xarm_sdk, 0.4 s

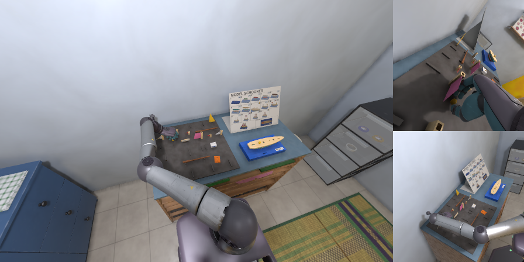R 686 125 33, -1 -8 -100, -1 -100 8, 20, tips 15 29 125, 24 64 125, 6 64 126, -10 40 66, -21 39 59. Base. Head -16 47. Camera 37 134 808, 64 -19 -74, -27 -96 1
arm.set_servo_cartesian([686.1, 124.8, 33.0, 175.5, 0.4, -0.5])
arm.set_gripper_position(178)
arm.move_thumb(14.9, 29.1, 124.6)
arm.move_index(23.7, 64.2, 125.5)
arm.move_middle(6.1, 64.3, 125.6)
arm.move_ring(-9.7, 40.1, 66.0)
arm.move_little(-21.0, 39.3, 59.3)
base.move(0.0, 0.0, 0.0)
head.move(-15.9, 47.4)

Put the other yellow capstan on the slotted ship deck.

arm.set_servo_cartesian([686.5, 124.6, 22.4, 175.5, 0.3, -0.5])
arm.set_gripper_position(179)
arm.move_thumb(14.9, 29.4, 124.7)
arm.move_index(23.8, 64.7, 125.5)
arm.move_middle(6.1, 64.1, 125.7)
arm.move_ring(-9.8, 40.1, 66.0)
arm.move_little(-21.6, 39.3, 58.7)
